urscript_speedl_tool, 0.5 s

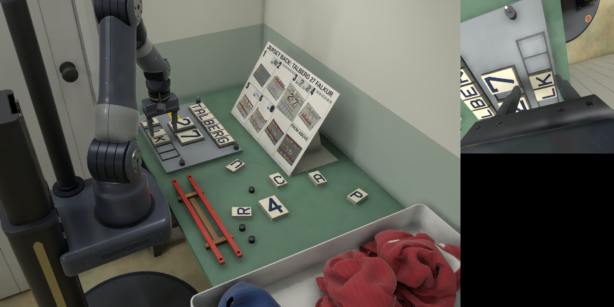R -227 854 1239, 0 100 0, -89 0 -46, 72. Base. Camera 925, 0 61 79, 100 0 0

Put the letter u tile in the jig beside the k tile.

speedl(in_tool([0.181, -0.132, -0.011, 0.01, 0.00, -0.28]), a=5)
rq_move(88)
set_base([0.000, 0.000, 0.000])
